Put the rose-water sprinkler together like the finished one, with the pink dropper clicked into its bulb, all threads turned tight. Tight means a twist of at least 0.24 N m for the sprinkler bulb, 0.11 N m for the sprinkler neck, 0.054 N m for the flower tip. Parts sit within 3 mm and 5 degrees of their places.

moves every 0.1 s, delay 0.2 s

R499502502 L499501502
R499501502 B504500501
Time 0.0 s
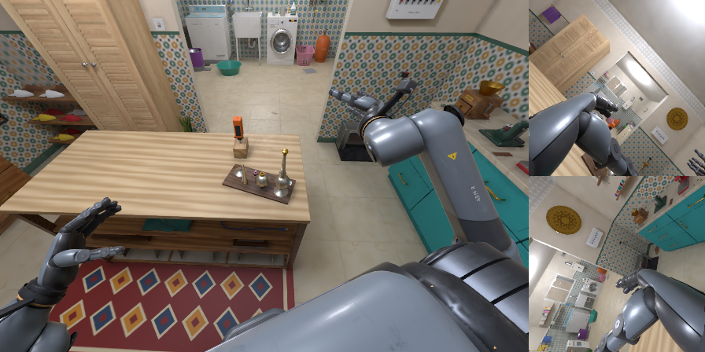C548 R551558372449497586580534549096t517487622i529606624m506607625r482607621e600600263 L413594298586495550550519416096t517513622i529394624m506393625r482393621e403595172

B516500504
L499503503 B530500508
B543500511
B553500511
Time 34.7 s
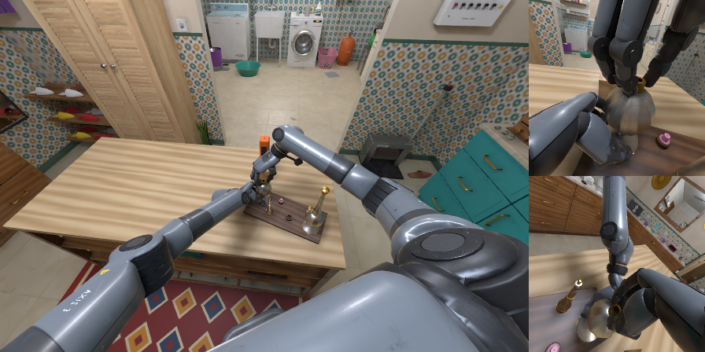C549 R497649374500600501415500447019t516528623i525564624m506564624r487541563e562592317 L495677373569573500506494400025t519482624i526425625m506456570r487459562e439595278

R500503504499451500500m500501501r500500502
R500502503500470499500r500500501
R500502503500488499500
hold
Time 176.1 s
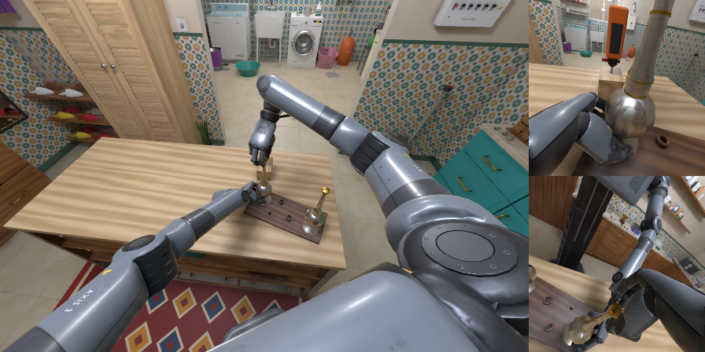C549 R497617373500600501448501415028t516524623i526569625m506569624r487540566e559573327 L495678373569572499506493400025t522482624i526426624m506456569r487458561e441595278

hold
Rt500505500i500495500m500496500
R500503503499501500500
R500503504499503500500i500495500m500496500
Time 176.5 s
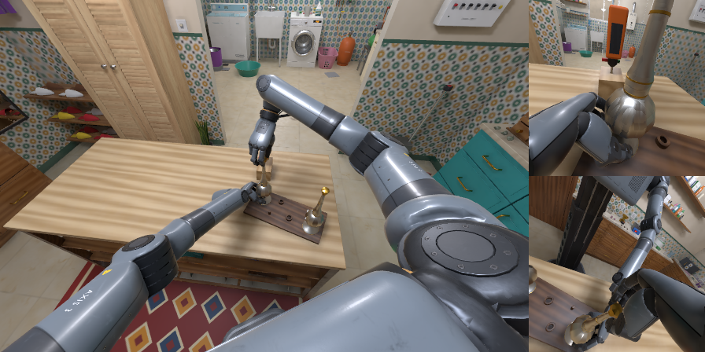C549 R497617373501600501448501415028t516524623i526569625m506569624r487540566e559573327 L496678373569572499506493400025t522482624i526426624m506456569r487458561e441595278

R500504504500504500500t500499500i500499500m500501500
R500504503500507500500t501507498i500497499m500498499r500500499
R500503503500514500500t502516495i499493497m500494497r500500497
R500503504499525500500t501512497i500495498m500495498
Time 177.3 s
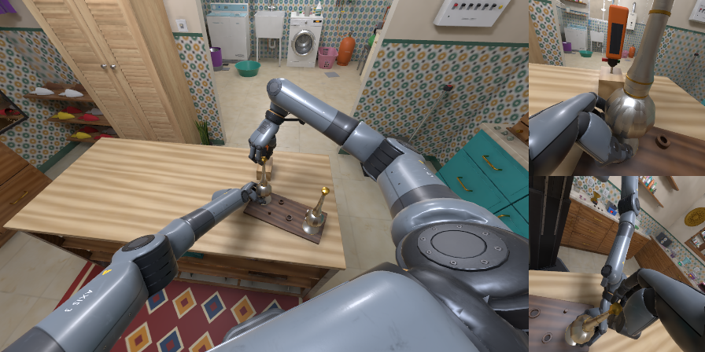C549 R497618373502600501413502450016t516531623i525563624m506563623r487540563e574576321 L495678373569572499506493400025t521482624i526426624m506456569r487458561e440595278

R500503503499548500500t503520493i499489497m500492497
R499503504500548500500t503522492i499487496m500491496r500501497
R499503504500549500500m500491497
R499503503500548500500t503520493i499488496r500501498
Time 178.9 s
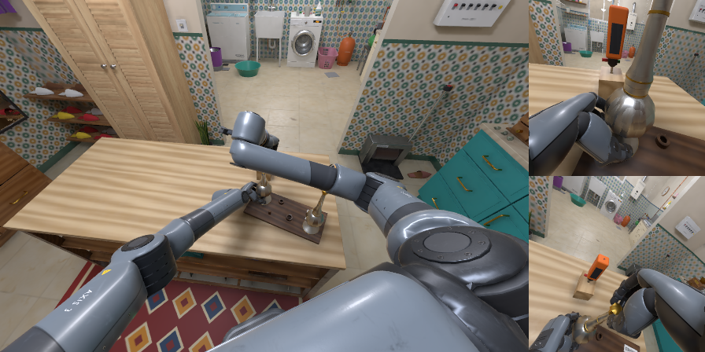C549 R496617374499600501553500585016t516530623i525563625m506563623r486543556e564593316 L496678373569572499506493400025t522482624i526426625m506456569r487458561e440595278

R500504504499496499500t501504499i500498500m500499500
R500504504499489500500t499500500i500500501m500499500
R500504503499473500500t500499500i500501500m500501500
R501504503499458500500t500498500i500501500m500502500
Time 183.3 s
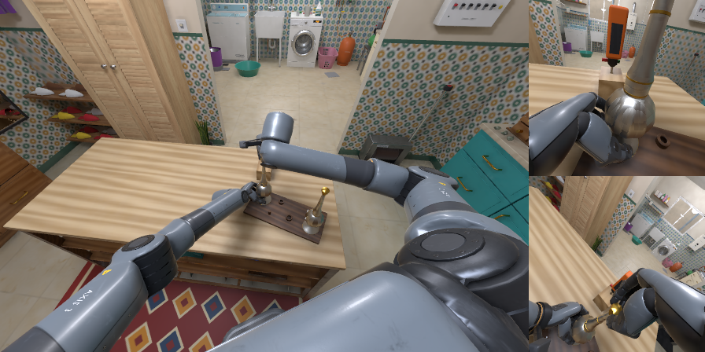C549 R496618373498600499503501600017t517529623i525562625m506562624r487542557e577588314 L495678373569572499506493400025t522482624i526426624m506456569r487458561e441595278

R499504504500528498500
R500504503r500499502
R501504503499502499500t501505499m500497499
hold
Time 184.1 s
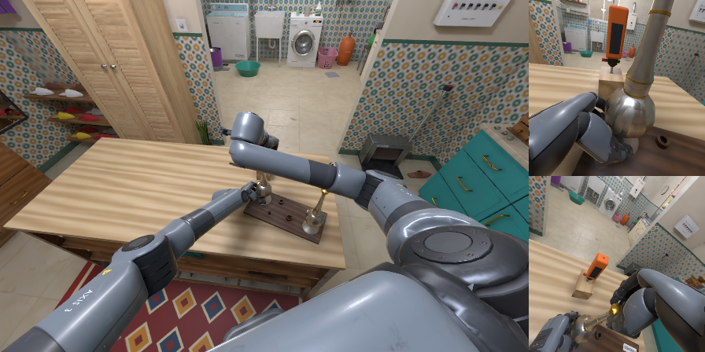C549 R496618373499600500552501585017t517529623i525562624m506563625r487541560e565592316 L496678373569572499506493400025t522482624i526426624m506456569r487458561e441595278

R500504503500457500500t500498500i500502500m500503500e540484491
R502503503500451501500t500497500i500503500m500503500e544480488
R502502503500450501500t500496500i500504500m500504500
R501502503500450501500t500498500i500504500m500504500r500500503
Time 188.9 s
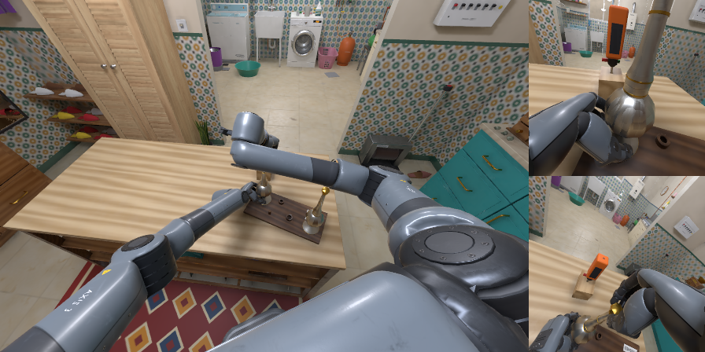C549 R496617374499600500553500585016t517530623i525562624m506562624r486543556e565589318 L495678373569573500506493400025t522482624i526426624m506456569r487458561e440595278

hold
R500505504
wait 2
R500505504499496500500t501506498i500497499m500498499
R500505504499490500500t500502500i500499500m500499500
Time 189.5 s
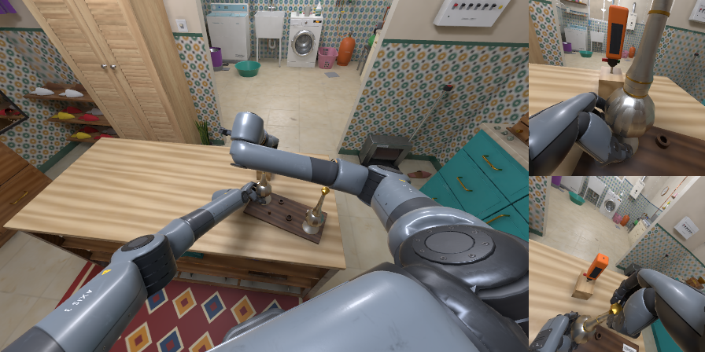C549 R496618374499600500553500585016t517530623i525563624m506563624r486543556e565589318 L495678373569573500506493400025t522482624i526426625m506456569r487458561e440595278

R501505504499474501500t500499500i500501500m500501500
R501504503500458501500t500499500i500502500m500502500
R501503503500451501500t500498500i500503500m500502500e544478488
R501503503500449501500t500498500i500503500m500503500
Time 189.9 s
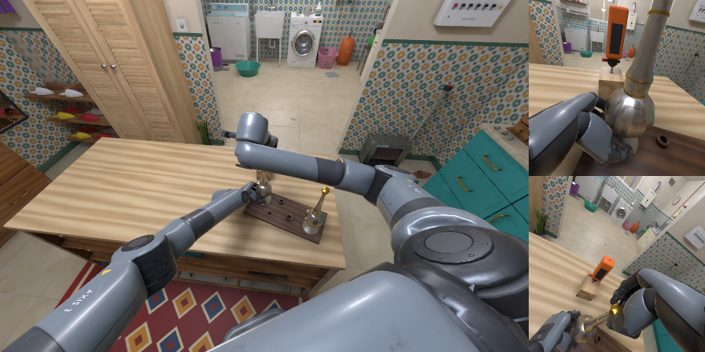C549 R496618374499600499526501596019t517528624i525563624m506563624r486543556e576586315 L496678373569572499506493400025t522482624i526426625m506456569r487458561e441595278

R501503503500449501500t500497500i500503500m500503500
R500503503500449501500i500503500m500503500
R500502503500450501500r500499504
R501502503500451501500m500502500r500497506
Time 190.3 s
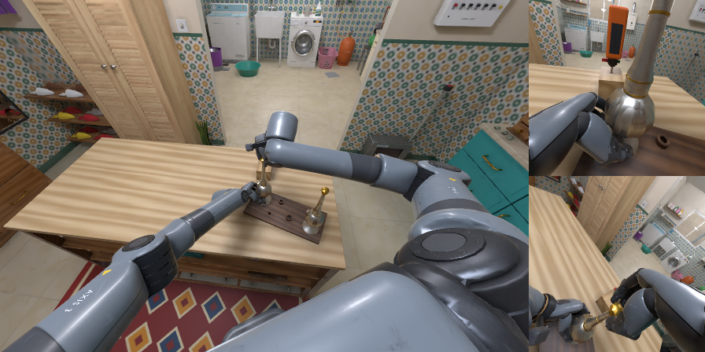C549 R496618373501600499452501587025t517526624i525567624m506567624r486543556e589576311 L495678373569573500506493400025t522482624i526426624m506456569r487458561e441595278

R501502504500452501500i500501500r500499506e499477509
R501502505499454501500r500499505
R500501505499453501500r500499505
R499502504499450501500
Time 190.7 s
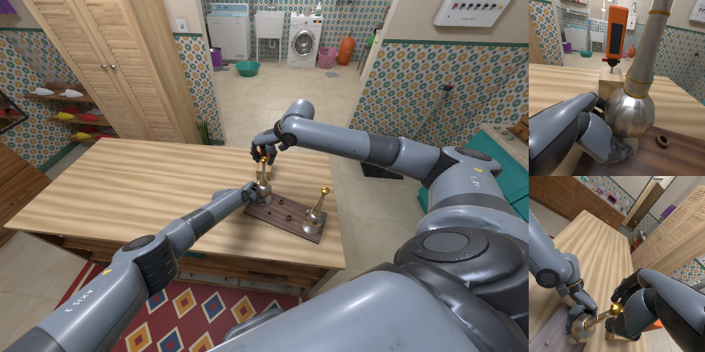C549 R497618373502600500403502524028t517525623i526569624m506569624r487541563e589568314 L495678373569573500506493400025t522482624i526426624m506456569r487458561e441595278

R499502503499448501500
R499502503499449501500
R499502504499449500500e453495523
R499503504499449500500e452490520
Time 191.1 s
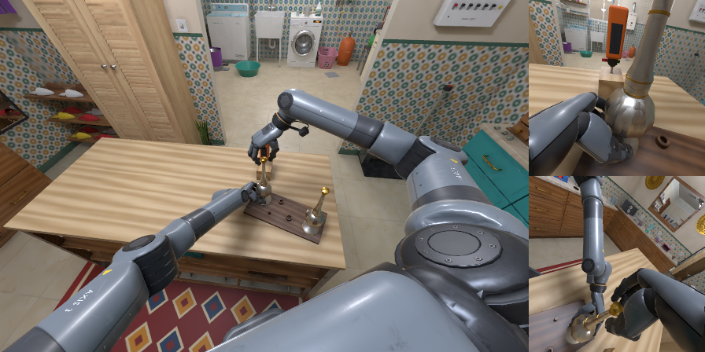C549 R497618373501600501409502460028t517525623i526569624m506569624r487540566e574571323 L495678373569573499506493400025t522482624i526426624m506456569r487458561e441595278

R499502504499464500500e465492513
R499502503499485500500e485496505
hold
hold
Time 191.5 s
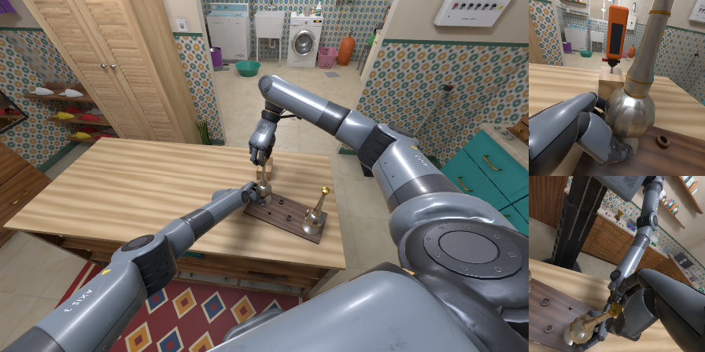C549 R498617374500600501448501415028t517525623i526569624m506569624r487540566e561568328 L496678373569572499506493400025t522482624i526426624m506456569r487458561e441595278

hold
hold
hold
R499504503
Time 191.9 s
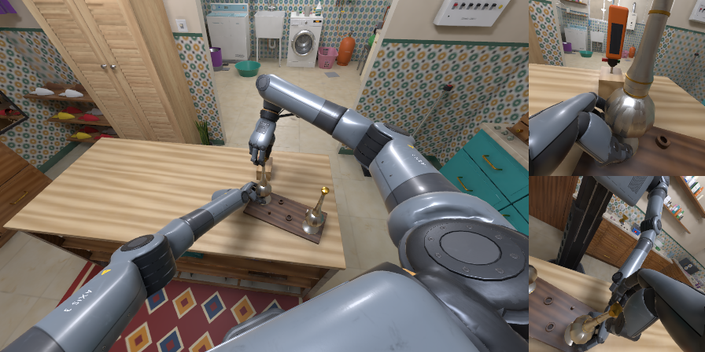C549 R497617373500600501448501415028t517525623i526569624m506569624r487540566e560568329 L495678373569572499506493400025t522482624i526426624m506456569r487458561e440595278

hold
hold
Rt500501500
R500503504500502500500t500505500i500496500m500496500
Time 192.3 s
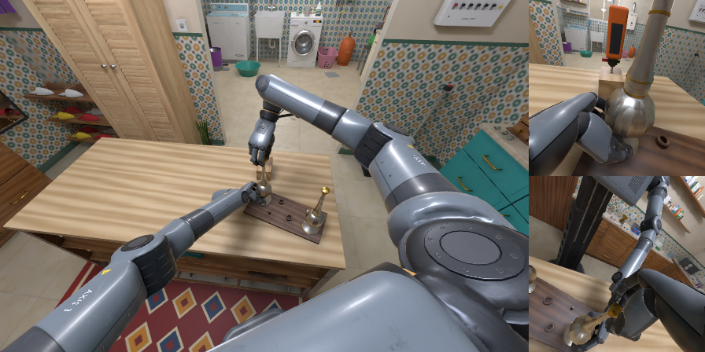C549 R497618373500600501448501415028t517525623i526569624m506569624r487540566e560568329 L495678373569572499506493400025t522482624i526426624m506456569r487458561e440595278

R500503504500503500500
R501503503500505500500t500505500i500496500m500496500
R500503503499511500500t500499500i500496500m500496500
R500503504499518500500t501507498i500497499m500498499r500500499
R500503503500531500500t502518494i499493497m500494497r500500497
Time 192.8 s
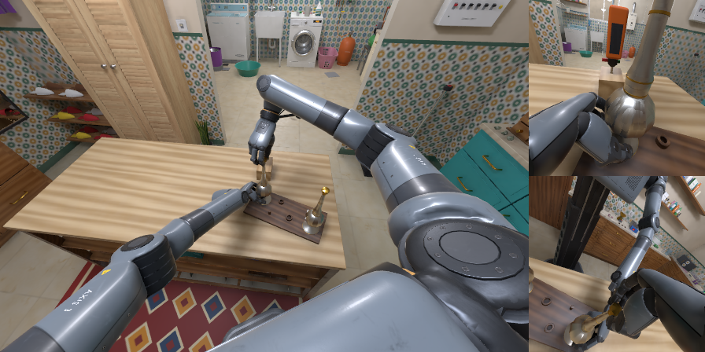C549 R497617373501600501442501418020t517528624i525565625m506565624r487540566e563569328 L495678373569572499506493400025t522482624i526426624m506456569r487458561e440595278

R501503503500543500500t502517495i500494498
R501503503499547500500t501511497i500496499m500498499r500500497e543494481
R500502503499548500500t502514496i499493498m500496499r500500497
R499503503500549500500t502516495i499491498m500494498r500500497
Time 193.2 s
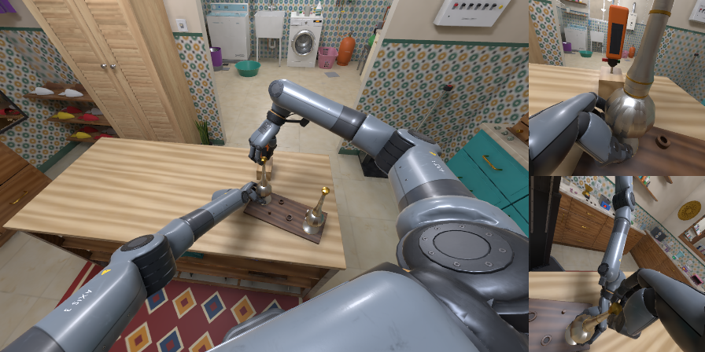C549 R497618373502600501409502458016t516531623i525564624m506563623r487540564e578569321 L495678373569572499506493400025t522482624i526426624m506456569r487458561e440595278

R499503503500548501500t503519494i499490497m500492497r500500497
R499503503500546501500t503521493i499489497m500492497r500500497e521497484
R499503503500545500500t503521492i499489496e512511487
R499503504500546500500i499488496m500490496r500501498
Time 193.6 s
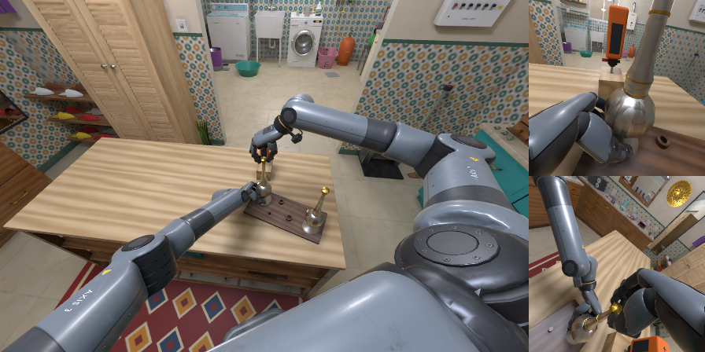C549 R497618373502600499404502530015t516532623i525564624m506563623r487540560e590566314 L495678373569572499506493400025t522482624i526426624m506456569r487458561e441595278

R498504504500547500500t503520494m500491497
R498504504500548500500t503519494i499489497r500501499
R499504504500549499500t503518494i499490497m500492497r500501499
R499504505500549499500t503516495i499491498m500493498r500501499
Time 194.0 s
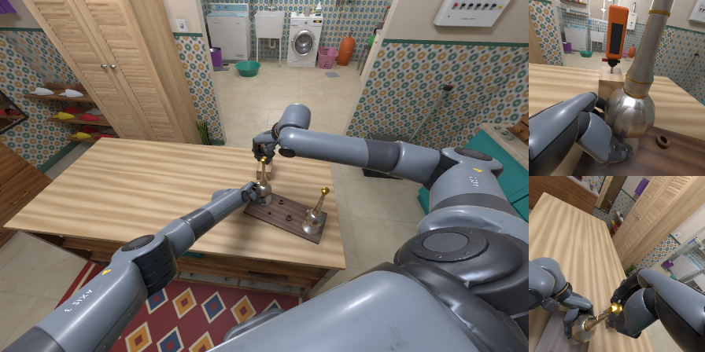C549 R496618373500600499446501584015t516532623i525563624m506562623r487541558e589574312 L495678373569573499506493400025t522482624i526426624m506456569r487458561e440595278

R498504505500549499500t503514496i499492498m500494498r500501499e463516517
R499504505499549498500t503513496m500495498r500501499e459512518
R499505505499547498500t503512496i499493498e456513515
R499504504500532498500t502511497i500494498m500496499e468510509
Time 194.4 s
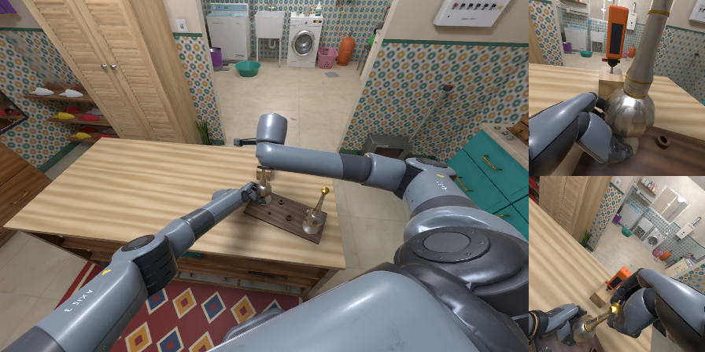C549 R496618373498600499526501597015t516531623i525563624m506562623r486542557e575582318 L495678373569573500506493400025t522482624i526426625m506456569r487458561e440595278

R499504504500512499500m500497499e486503504
R500504504499503499500t503512497m500496499
Rt503513496
Rt503512497
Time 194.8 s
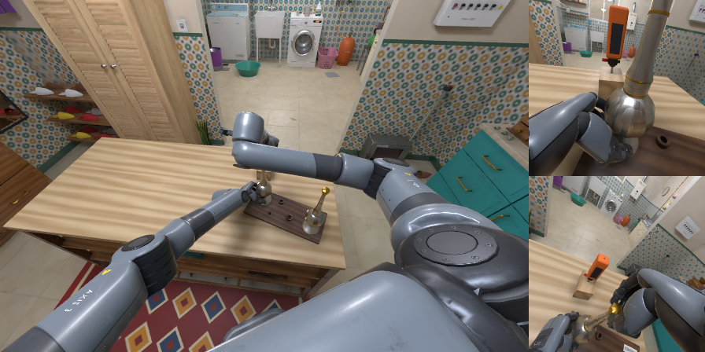C549 R496618373499600500553501585016t516530623i525563624m506562624r486543556e567585320 L495678373569572499506493400025t522482624i526426625m506456569r487458561e441595278

Rt502508498i500496499m500498499
R500504504500497500500t501503500i500498500m500499500
R500504504500492500500t500499500i500501500m500501500
R500504504499477500500t500499500i500501500m500501500
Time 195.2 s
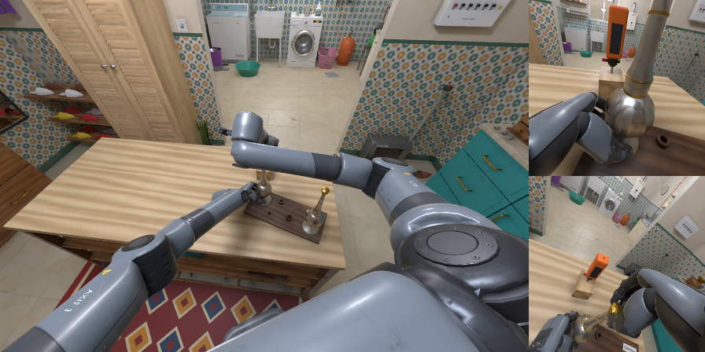C549 R496618373499600500552500585016t516530623i525563624m506562624r486543556e567585320 L495678373569572499506493400025t522482624i526426625m506456569r487458561e441595278

R500505504499460500500t500499500i500502500m500502500
R501504503500451501500t500498500i500502500m500502500e543478487
R501503502500449501500t500497500i500503500m500503500e541475486
R501502503500450501500
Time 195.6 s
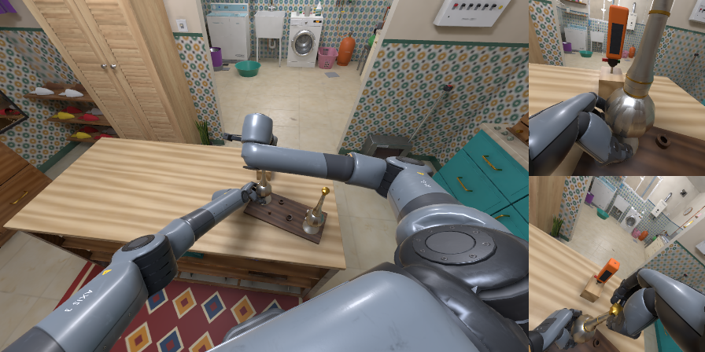C549 R496618373500600499511501599020t517528624i525565625m506565624r486543556e581579316 L496678373569572499506493400025t522482624i526426624m506456569r487458561e441595278

R501502503500450501500i500502500m500502500r500499504
R501502504500452501500t500499500m500502500r500499505
R501502504499454501500i500501500r500500506e508473501
R500502504499456501500i500501500r500499506e499477507
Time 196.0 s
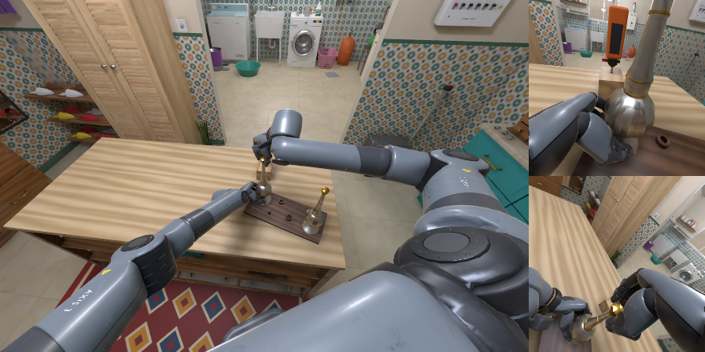C549 R496618373502600499439501579026t516525624i525568625m506567624r487542558e591569312 L495678373569573499506493400025t522482624i526426624m506456569r487458561e440595278

R501502505499456501500m500501501
R501503505499456501500r500498504
R499502504499453501500r500499502
R499502504499450501500
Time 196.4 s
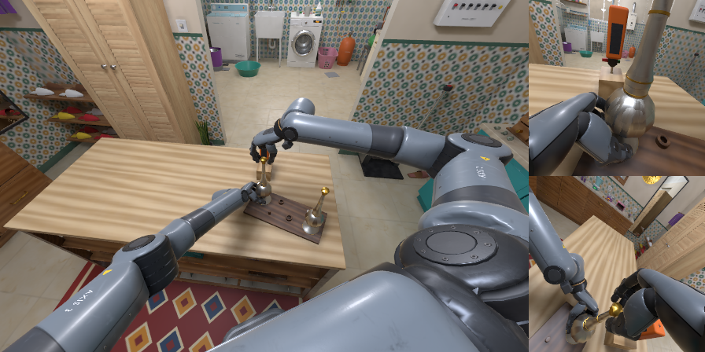C549 R497618373502600500403502523027t516525624i525569625m506569624r487541565e588564316 L495678373569573500506493400025t522482624i526426624m506456569r487458561e441595278

R499502504499449501500
R499503503499448500500
R499503503499448500500e451495522
R499503503499455500500
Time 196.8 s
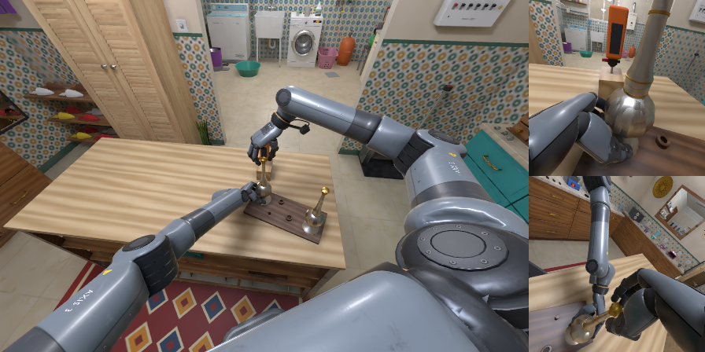C549 R497618373501600501413501451028t516525624i526569625m506569625r487540566e572568324 L495678373569573499506493400025t522482624i526426624m506456569r487458561e441595278

R499502504499474499500
hold
hold
hold
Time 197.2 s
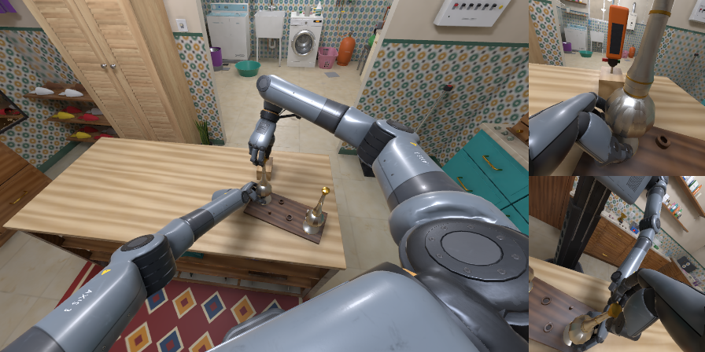C549 R497618373500600501449501414028t516525624i526569625m506569625r487540566e561566329 L496678373569572499506493400025t522482624i526426624m506456569r487458561e441595278

hold
R500503503500501500500t500501500i500499500m500498500
R500503503500502500500t500505500i500495500m500494500
R501503504500503500500
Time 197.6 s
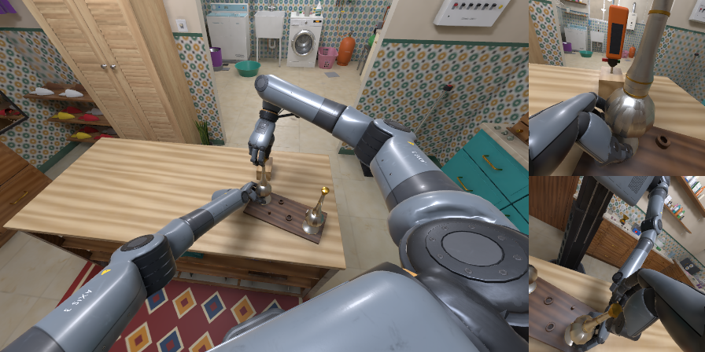C549 R497618373501600501448501414028t516525624i526569625m506569625r487540566e560566329 L495678373569572499506493400025t522482624i526426624m506456569r487458561e440595278

R501503504499505500500t500505500i500495500m500495500
R500504503499511500500t501503499i500499500m500498499
R499504503500519500500t502512496i500496498m500494497r500500498
R500504503500533500500t503520493i499492497m500491495r500500497e533498489
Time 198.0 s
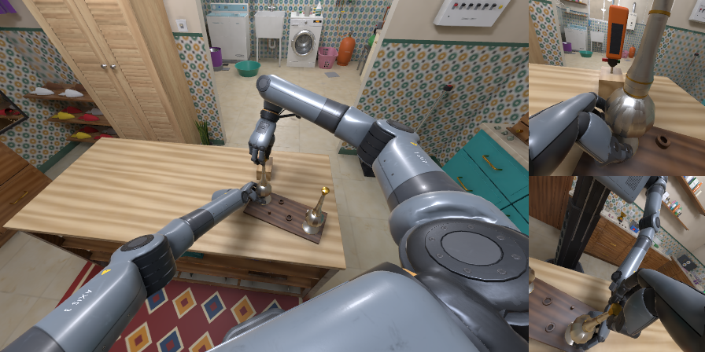C549 R497618373501600501442501418019t516529624i525564625m506564625r487540566e563567328 L495678373569572499506493400025t522482624i526426624m506456569r487458561e440595278

R501503503499546500500t502520493i499491497e543495484
R500503503499551501500t502522492i499490497m500490496r500500497
R500503503500551501500t502523492i499489497r500500497
R500503503500549500500t502523491i499488496m500488495e534483481
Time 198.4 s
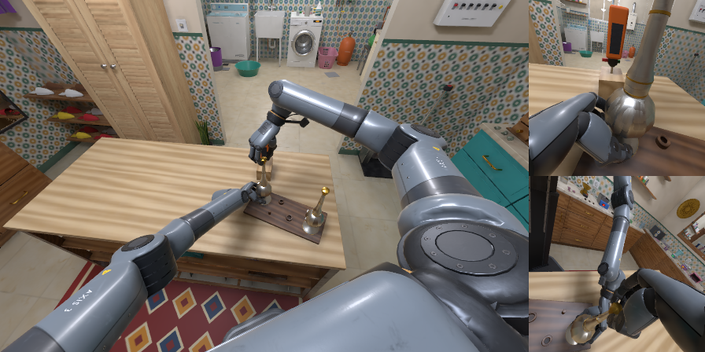C549 R497618373502600500408502461015t517531623i525563624m506563624r487540564e579566321 L495678373569572499506493400025t522482624i526426624m506456569r487458561e440595278

R499503503500546500500r500500497
R499503503500543500500t503521493i499489497m500489496
R499503503500542501500t502520493i499490497m500490496r500501497e511505490
R499503503500542501500t502519493
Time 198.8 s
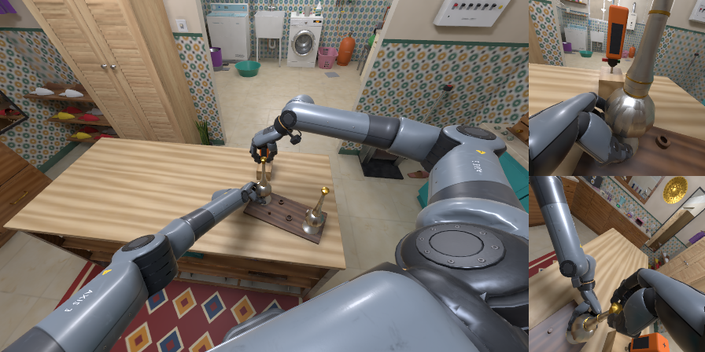C549 R497618373502600499405502533015t516532623i525563624m506563624r487540560e591560314 L495678373569572499506493400025t522482624i526426624m506456569r487458561e441595278

R499504504500546500500t502517494i499491497m500491496r500501498
R499504504500547499500t502515495i499492497m500492497r500501499
R499503504500538499500t502514496i499493498m500493497r500501499
R499503505500527499500r500501499
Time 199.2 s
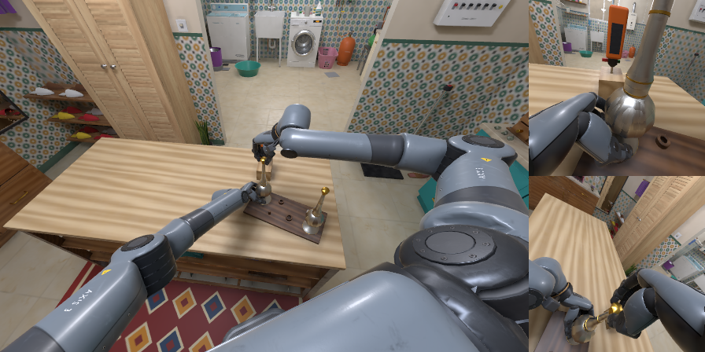C549 R496618373500600499454501589015t516531623i525563624m506563624r487541557e590568313 L495678373569573499506493400025t522482624i526426624m506456569r487458561e440595278

R499503504500522499500t502515495r500501499
R500504504500520499500t502516495
R500504504500520499500
R499504504500521499500t502517494i499492497m500492497
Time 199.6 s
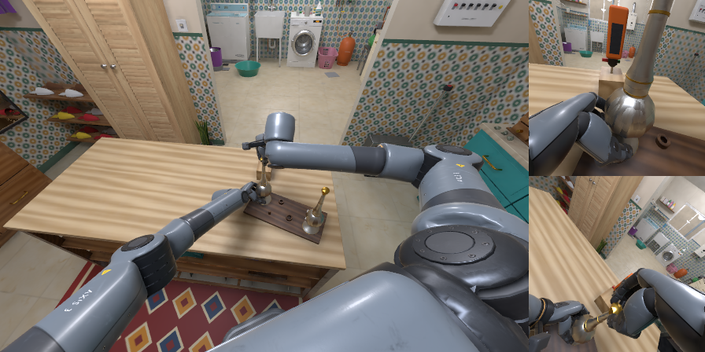C549 R496618373499600499485501599016t516531623i525563624m506563624r486543556e585573316 L495678373569573499506493400025t522482624i526426624m506456569r487458561e440595278

R499504504499521499500e483507508
R500504504499521499500t502518494e483505508
R500504504499521499500t502519494i499491498m500491497e481506508
R500504504499521499500t502520493i499490497e481507507
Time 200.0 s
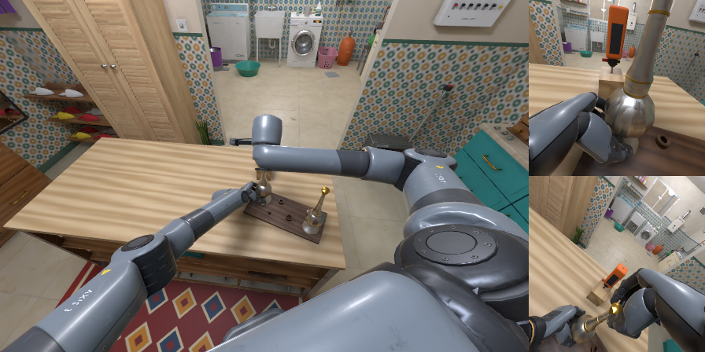C549 R496618373499600500517501599015t516531623i525563624m506563624r486543556e577577319 L495678373569573499506493400025t522482624i526426624m506456569r487458561e440595278

R499504504499521500500m500490496
R500504504499519500500t502519494i499491497m500491496
R500504504500511499500t502518494
hold
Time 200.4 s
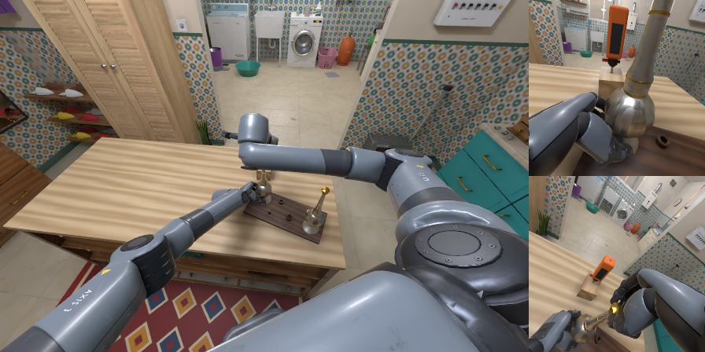C549 R496618373499600500547501588015t516531623i525563624m506563624r486543556e570580321 L495677373569572500506493400025t522482624i526426624m506456569r487458561e440595278

Rt502517495i499492498m500492497
R500504504499500500500
Rt502512496i500494498m500494498
R500504504499496500500t501504499i500498499m500498499
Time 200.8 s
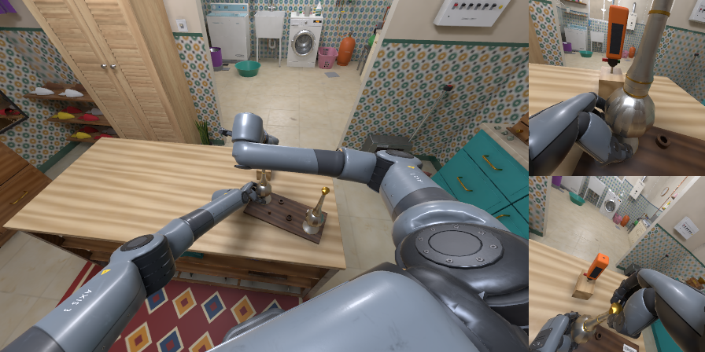C549 R496618373499600500552500585015t516531623i525563624m506562624r486543556e568580322 L495677373569572500506493400025t522482624i526426624m506456569r487458561e440595278

R500504504499489500500t500499500i500501500m500501500
R500504504500474501500i500501500
R500504503500458501500t500499500i500502500m500502500e538481489
R501503503500451500500t500498500i500503500m500502500e541476486
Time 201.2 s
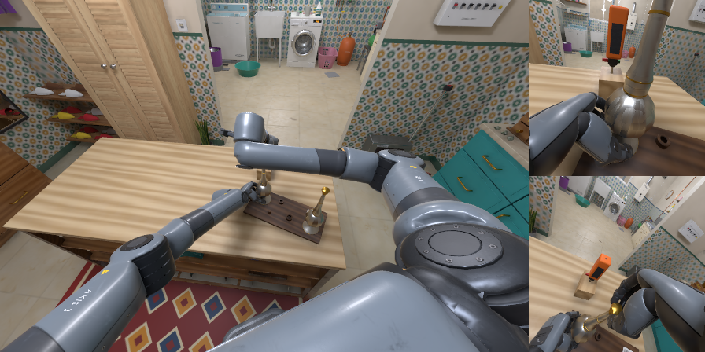C549 R496618373500600499541501591018t516529623i525564624m506564624r486543556e574579320 L495677373569572500506493400025t522482624i526426624m506456569r487458561e440595278

R502502503500449501500t500497500i500504500m500503500
R501502503500449501500i500502500m500503500
R500503503500450501500t500498500r500499502
R501502504500453501500i500501500r500499505e513474496
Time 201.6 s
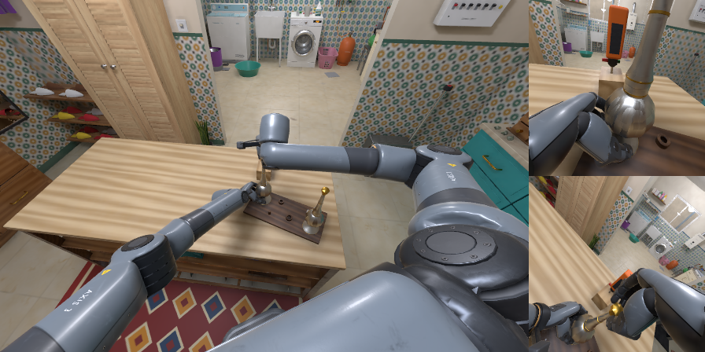C549 R496618373501600499469501595024t516527623i525567624m506566624r486543556e589569314 L495678373569573500506493400025t522482624i526426624m506456569r487458561e440595278

R501502504500456501500m500501500r500498508e506472501
R501502504499458501500
R501502505499459501500t501499500r500499505
R500502504499463501500
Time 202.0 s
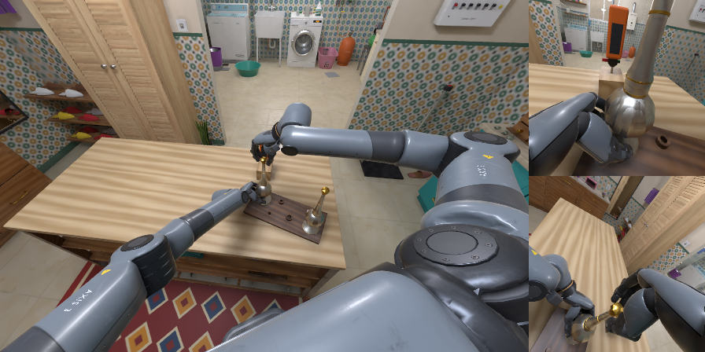C549 R497618373502600500415502552026t516525623i525568624m506568624r487541562e591560314 L495678373569573500506493400025t522482624i526426624m506456569r487458561e440595278

R499502503499478501500r500500502
hold
hold
hold
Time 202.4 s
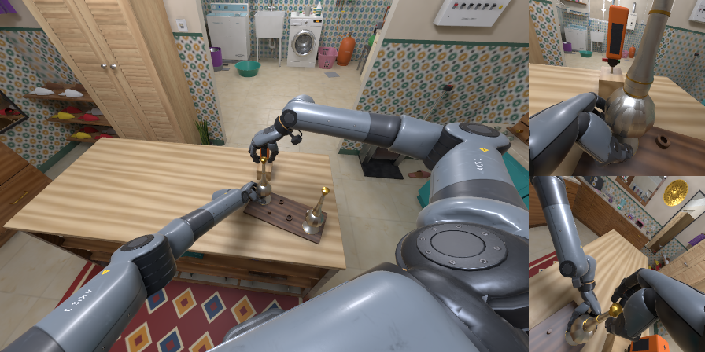C549 R497618373501600500401501512027t517525623i525568624m506569624r487540566e588560317 L495678373569572499506493400025t522482624i526426624m506456569r487458561e440595278

hold
hold
R500503504
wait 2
R501503504500501500500m500499500
R500503504500502500500t500504500i500497500m500496500
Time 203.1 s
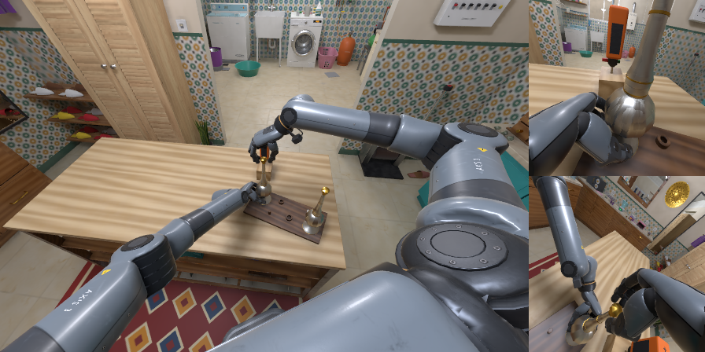C549 R497618373501600500401501513027t517525623i525568624m506569624r487540566e588560317 L495678373569572500506493400025t522482624i526426624m506456569r487458561e440595278

R500504503500503500500
R500504503499505500500i500497500m500496500
R500504503499511500500t500503500i500497500m500496500
R500504504500518500500t500503500i500497500
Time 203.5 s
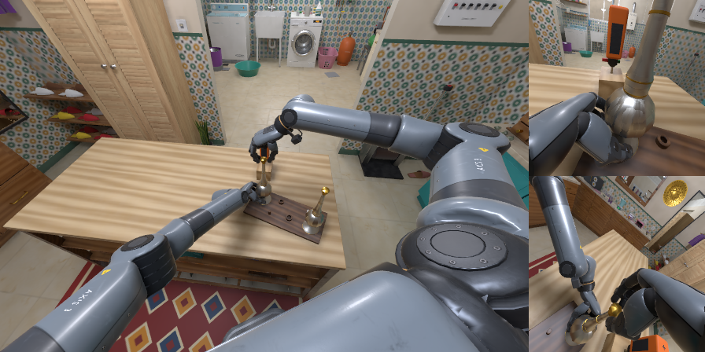C549 R497618373501600500401501517021t517528623i525566624m506565624r487540566e589560316 L495678373569572499506493400025t522482624i526426624m506456569r487458561e440595278

R500504504500526500500m500500501
R500504503499533500500t501511497i500496499m500494498r500500499
R500504503499536500500t502524491i499490496m500488494r500500497
R499504504500537500500t503528489i499487496m500485493
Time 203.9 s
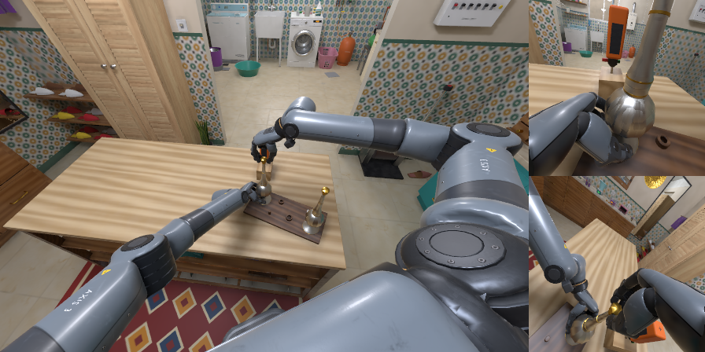C549 R497618373501600499412501547018t517529623i525564624m506564625r487540566e592559314 L495678373569572500506493400025t522482624i526426624m506456569r487458561e440595278

R499504504500537500500t503524491i499488496m500487494r500500497
R499503504500535500500m500487494r500500497
R500503504500530500500t505522493i499490497m500487495
R500503504500524500500t505520493i499491497m500488495r500500497
